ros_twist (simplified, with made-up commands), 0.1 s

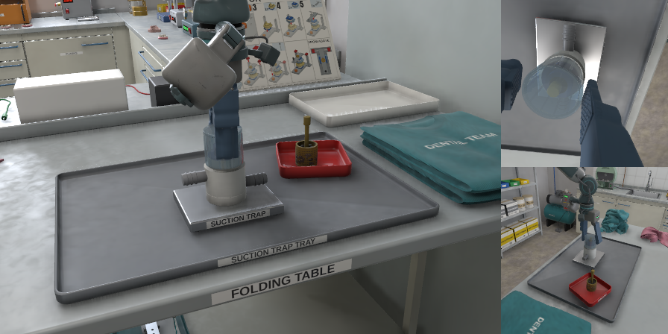R 685 145 120, 1 0 -100, -89 46 -1, 70. Base. Camera 142 516 379, 73 -55 -40, -62 -79 -3

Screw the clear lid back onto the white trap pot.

twist: {linear: {x: -0.007, y: -0.071, z: 0.004}, angular: {x: -0.07, y: -0.04, z: 2.13}}
gripper: {position: 0.070}
cmd_vel: {linear: {x: 0.000, y: 0.000}, angular: {z: 0.00}}
